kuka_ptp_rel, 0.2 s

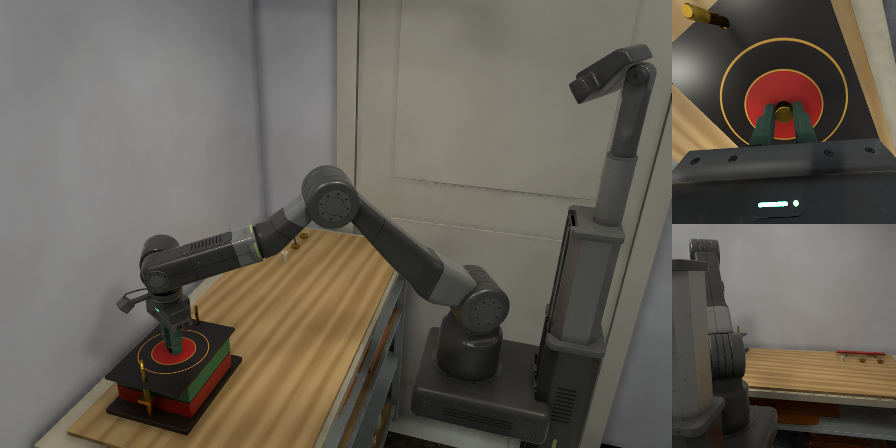R joints -29 57 46 0 76 -34, 681 276 125, 1 1 -100, 89 -45 0, 21. Torso joints 447. Base. Camera 36 1104 896, 28 -86 -43, -95 -31 0

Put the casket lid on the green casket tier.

GRIP(37.1)
